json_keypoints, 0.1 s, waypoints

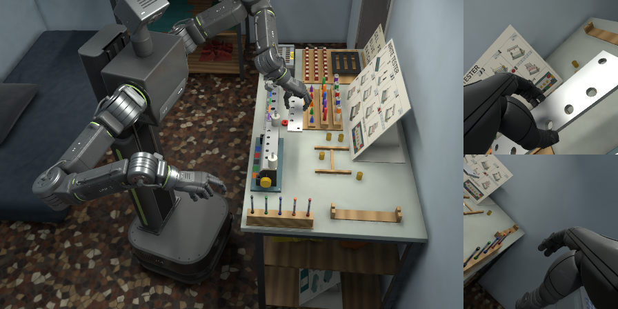R 442 -372 292, 31 14 -94, 85 40 34, 71, tips 13 -3 105, 20 81 105, 5 81 106, -8 34 56, -18 33 50. L 544 122 228, 0 -1 -100, -97 -26 0, 43, tips 12 -12 105, 20 -68 105, 5 -68 105, -8 -36 47, -18 -35 43. Base. Camera 832 -978 1190, -31 62 -72, 92 38 -7
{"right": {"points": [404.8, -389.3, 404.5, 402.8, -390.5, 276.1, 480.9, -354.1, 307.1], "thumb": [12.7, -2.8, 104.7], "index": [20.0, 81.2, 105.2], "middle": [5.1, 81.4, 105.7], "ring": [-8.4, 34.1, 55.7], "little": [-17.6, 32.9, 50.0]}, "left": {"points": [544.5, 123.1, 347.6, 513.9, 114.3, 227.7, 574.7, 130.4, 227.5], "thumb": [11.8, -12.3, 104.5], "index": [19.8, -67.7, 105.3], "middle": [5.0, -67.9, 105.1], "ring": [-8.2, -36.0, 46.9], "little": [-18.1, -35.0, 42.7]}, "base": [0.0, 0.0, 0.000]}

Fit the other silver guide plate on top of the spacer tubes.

{"right": {"points": [405.1, -390.7, 404.2, 402.2, -391.9, 275.6, 481.3, -355.0, 306.9], "thumb": [12.6, -2.7, 104.7], "index": [20.3, 82.0, 105.7], "middle": [5.2, 81.6, 105.7], "ring": [-8.4, 34.1, 54.7], "little": [-17.4, 32.9, 50.1]}, "left": {"points": [517.4, 54.0, 354.4, 493.8, 47.2, 234.5, 540.6, 59.6, 234.3], "thumb": [14.6, -46.2, 93.6], "index": [19.0, -51.3, 102.7], "middle": [4.8, -50.7, 100.5], "ring": [-8.3, -36.2, 46.8], "little": [-17.5, -34.2, 43.2]}}
